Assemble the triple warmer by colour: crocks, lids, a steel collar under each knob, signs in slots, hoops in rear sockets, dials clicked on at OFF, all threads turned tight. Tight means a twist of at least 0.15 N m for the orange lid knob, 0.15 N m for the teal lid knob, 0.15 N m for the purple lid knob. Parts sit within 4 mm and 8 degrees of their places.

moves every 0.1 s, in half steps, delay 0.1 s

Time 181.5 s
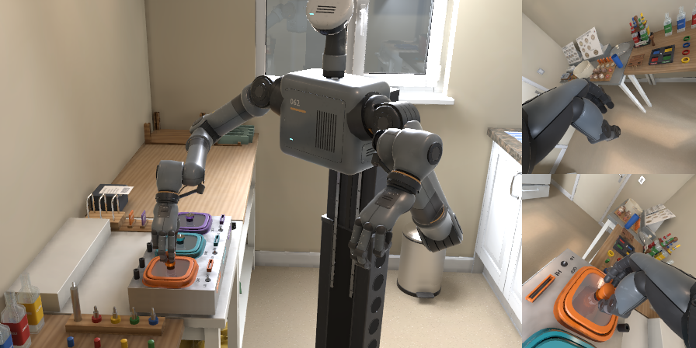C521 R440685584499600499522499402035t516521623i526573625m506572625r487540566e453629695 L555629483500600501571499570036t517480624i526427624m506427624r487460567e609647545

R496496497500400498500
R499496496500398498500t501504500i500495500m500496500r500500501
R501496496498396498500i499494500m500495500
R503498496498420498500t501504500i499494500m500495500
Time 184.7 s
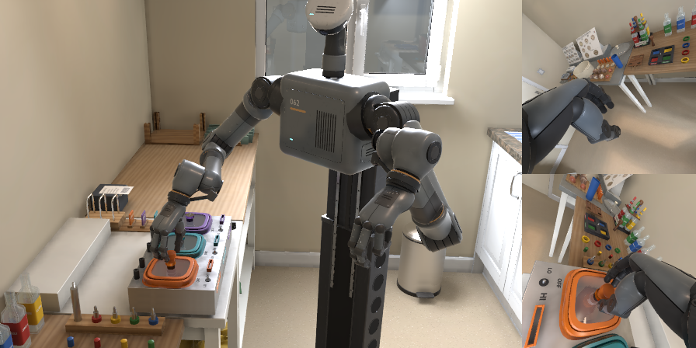C521 R440684583499600498456498410035t517521623i526572624m506573624r487540567e464642696 L555629483500600501571499570036t517480624i526427624m506427624r487460567e609647545

R500498500
hold
hold
hold
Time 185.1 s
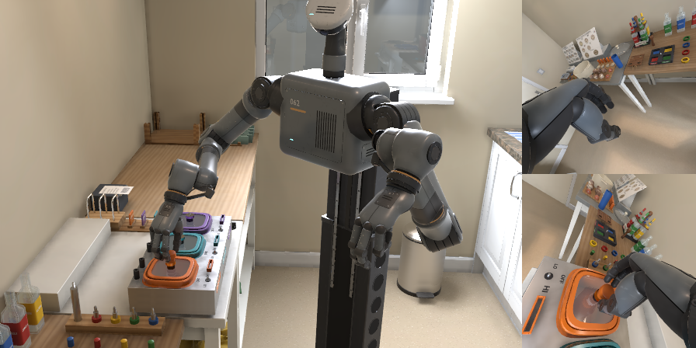C521 R440684583499600498457498410035t517521623i526572624m506573624r487540567e463641696 L556629483500600501571499570036t517480624i526427624m506427624r487460567e609647545

hold
R502500502500498498500
Rt500502500i500498500m500498500e495492505
R502500502t500504500i500496500m500492500
Rt500504500i500496500m500490500
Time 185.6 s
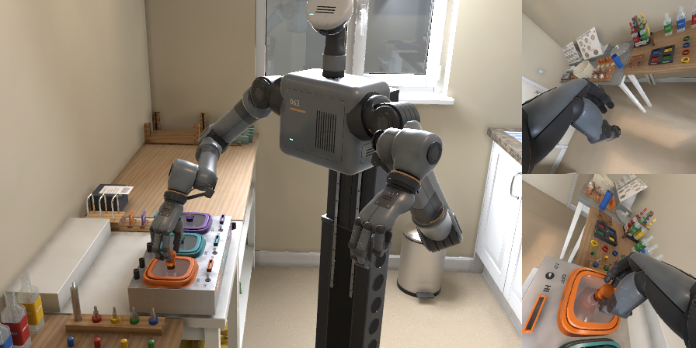C521 R441684583500600498458498409033t517522623i526572624m506572624r487540567e463640696 L555629483500600501571499570036t517480624i526427624m506427624r487460567e609647545

Rt500504500i500496500m500495500
Rt500504500i500496500m500501500
Ri500496500
Rt500499500i500501500m500498499
